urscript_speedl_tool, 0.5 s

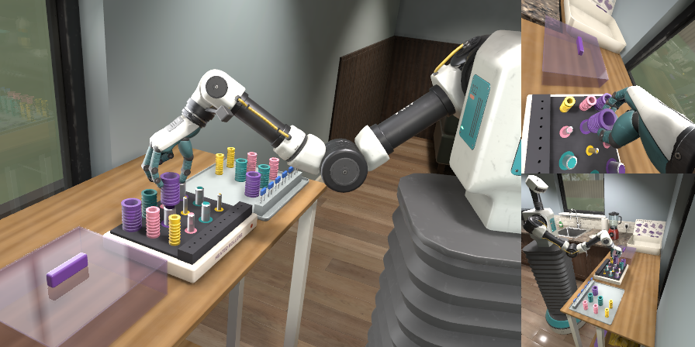R -164 442 947, 0 100 0, -91 0 -42, 35, tips 15 21 124, 24 71 125, 6 72 125, -10 43 56, -22 42 51. Base. Camera 601, 3 40 92, 100 -7 0

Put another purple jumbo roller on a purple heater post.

speedl(in_tool([0.000, 0.002, 0.067, 0.00, 0.00, 0.00]), a=5)
rq_move(200)
set_thumb([0.000, 0.000, 0.000])
set_index([0.000, 0.000, 0.000])
set_middle([0.000, 0.000, 0.000])
set_ring([0.000, 0.000, 0.000])
set_little([0.000, 0.000, 0.000])
set_base([0.000, 0.000, 0.000])
